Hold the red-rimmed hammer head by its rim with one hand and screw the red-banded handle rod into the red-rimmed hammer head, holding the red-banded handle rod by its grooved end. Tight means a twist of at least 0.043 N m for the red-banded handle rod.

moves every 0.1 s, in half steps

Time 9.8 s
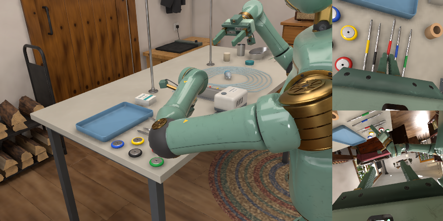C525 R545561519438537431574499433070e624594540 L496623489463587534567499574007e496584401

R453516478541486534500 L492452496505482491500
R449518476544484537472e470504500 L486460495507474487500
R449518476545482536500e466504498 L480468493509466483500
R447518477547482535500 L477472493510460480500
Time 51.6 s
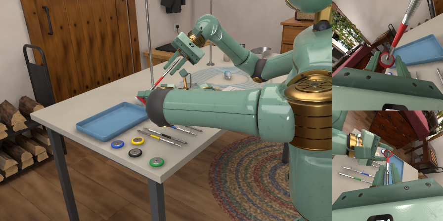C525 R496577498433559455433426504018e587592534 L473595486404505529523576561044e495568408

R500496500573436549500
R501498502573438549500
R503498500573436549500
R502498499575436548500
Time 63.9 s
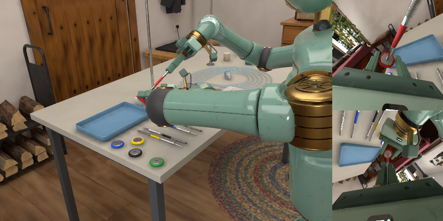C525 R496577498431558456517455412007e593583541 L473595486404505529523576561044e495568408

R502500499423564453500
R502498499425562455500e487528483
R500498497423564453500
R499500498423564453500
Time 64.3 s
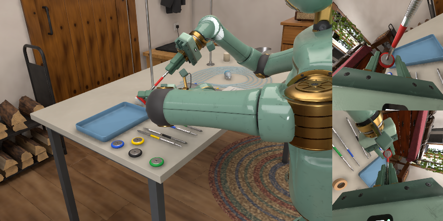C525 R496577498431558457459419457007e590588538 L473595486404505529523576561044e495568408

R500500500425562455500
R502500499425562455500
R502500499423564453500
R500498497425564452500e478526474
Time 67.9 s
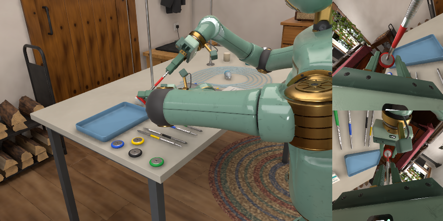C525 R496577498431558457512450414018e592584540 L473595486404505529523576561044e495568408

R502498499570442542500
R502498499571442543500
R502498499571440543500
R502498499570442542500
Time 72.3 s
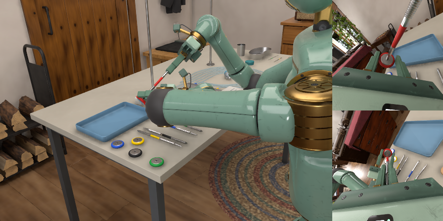C525 R496577498431558457486548587007e578602522 L473595486404506529523576561044e495568408

R502500499497502500500
hold
hold
R500498497500500500540
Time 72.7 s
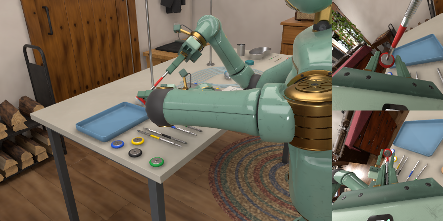C525 R496577498431558457486548586007e578603521 L473595486404505529523576561044e495568408

R500498497500500500540
R500500497500500500540
R502500499500500500510
R503498500500500500531
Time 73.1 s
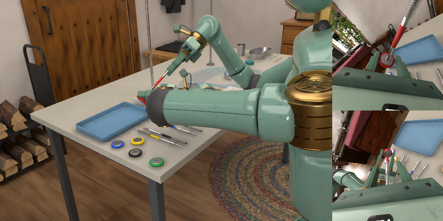C525 R496577498431558457487548586065e578603521 L473595487405505529523576561044e495568408

R509490505
R521480511
R537468522 L499500498
R550456529 L498500497
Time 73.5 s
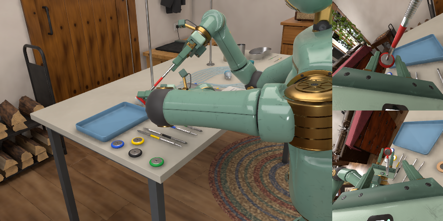C525 R502572502431558457487548586080e580601525 L473595486404505529523576561044e495568408

R561448536 L498500497
R565446538500498500500 L499502496502500499500
R564446537 L503506490505500494500
R557452532e522472529 L505510484507500487500e492502486
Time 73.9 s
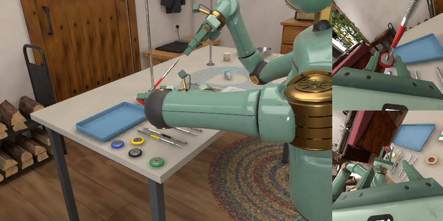C525 R515561510431558457486548587080e587594533 L473596485405508530526574563044e494569407

R543464523 L509516473514498479500e486508475
R527476515 L514522466518498471500
R513488507 L515526463520498467500
L516524462522498466500
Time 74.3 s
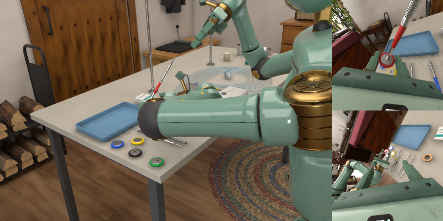C525 R520557513431558457486548586080e589590536 L475601478408525531540557572044e491572400

L519526460523498464500
L519526460523500464500
L518526461522500463500
L519524463522498463500
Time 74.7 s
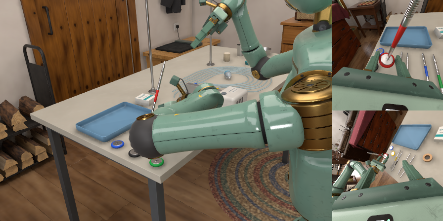C525 R520557513431558457486548586080e589590536 L479607469418544537552530580044e487576388

L522526463523498464500
L520526464520500467500
L517530469516500472500e494506449
L513536477514500476500e497508460
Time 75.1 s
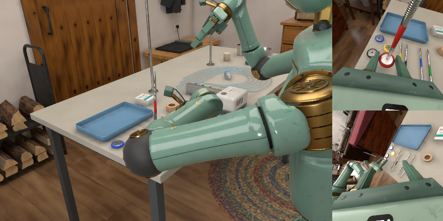C525 R520557513431558457486548586080e589590536 L483614462430556544556505583044e485579376

L509544485509500485500e501518472
L504550492505500494500e506522485
L502546496
L502536499500500500500
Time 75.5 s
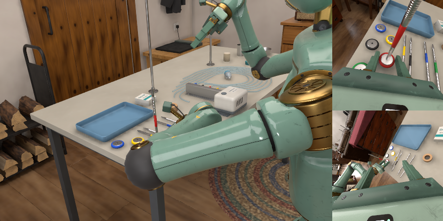C525 R520557513431558457486548587080e589590536 L484625460433558546556500583044e486583372

L502526499
L502518499
L502508499
L502504499
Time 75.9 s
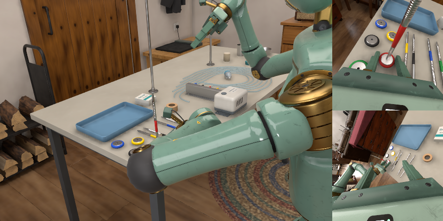C525 R520557513431558457486548586080e589590536 L484629460433558545556500583044e487585372

hold
hold
L500500500500500500512
hold
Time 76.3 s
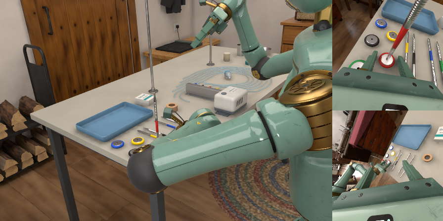C525 R520557513431558457486548586080e589590536 L484629460433558545556500583056e487585372

hold
hold
L502498499
L503494498
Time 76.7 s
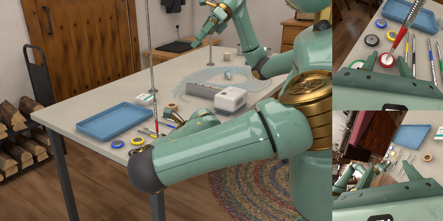C525 R520557513431558457486548586080e589590536 L484629460433558545556500583056e487585372

L506490495
L511484491
L517480489500500500524
L522470486
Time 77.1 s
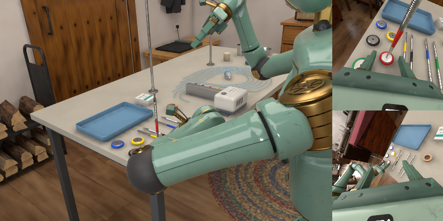C525 R520557513431558457486548586080e589590536 L487625458433558546556500583076e487585371

L528462481
L533454477
L536450475
L534452476
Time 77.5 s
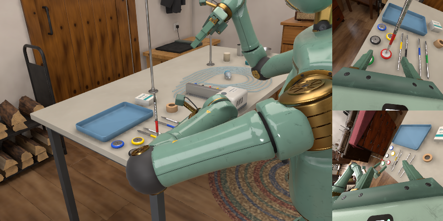C525 R520557513431558457486548586080e589590536 L494615454433558546556500583080e487585371

L531458478
L523468484
L515480491
L508490497
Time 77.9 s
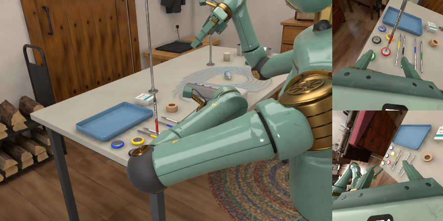C525 R520557513431558457486548586080e589590536 L499609451433558546556499583080e487585372

hold
hold
hold
hold
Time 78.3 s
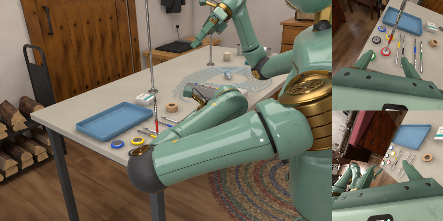C525 R520557513431558457486548586080e589590536 L499609451433558546556500583080e487585372

hold
hold
hold
hold
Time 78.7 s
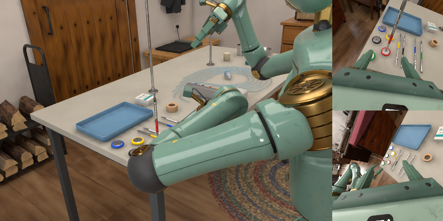C525 R520557513431558457486548586080e589590536 L499609451433558546556500583080e487585372

done
